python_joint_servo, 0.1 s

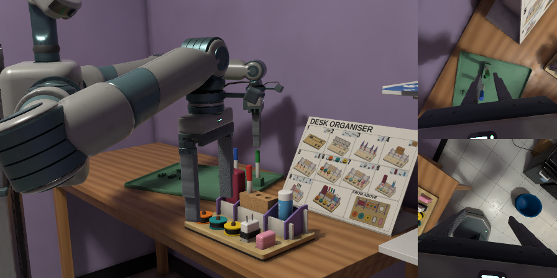R joints 88 93 -67 132 -76 105 -100, 349 -480 972, 0 0 -100, -63 -78 0, 128. L joints 96 44 -99 74 96 -87 7, 713 370 883, 0 0 -100, -39 -92 0, 35. Torso joints 610. Base. Camera 158 -1353 1269, 21 96 -20, 97 -22 -4
right.servo_j([1.531, 1.618, -1.174, 2.306, -1.330, 1.828, -1.744])
right.gripper.move(0.128)
left.servo_j([1.683, 0.759, -1.724, 1.289, 1.672, -1.514, 0.121])
left.gripper.move(0.035)
torso.move(0.610)
base.move(0.000, 0.000, 0.000)

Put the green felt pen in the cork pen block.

left.servo_j([1.675, 0.759, -1.725, 1.291, 1.668, -1.506, 0.123])
